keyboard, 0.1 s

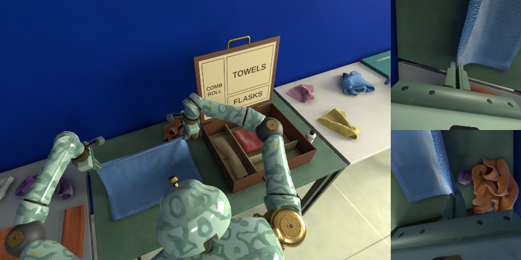R -82 779 644, -25 97 6, -37 -15 92, 4. L -444 782 497, 7 98 19, 38 15 -91, 4. Base. Camera 924, -3 75 66, 100 5 0

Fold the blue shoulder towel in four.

R> d2 f6 s3 x3 L> d2 f5 s4 x3
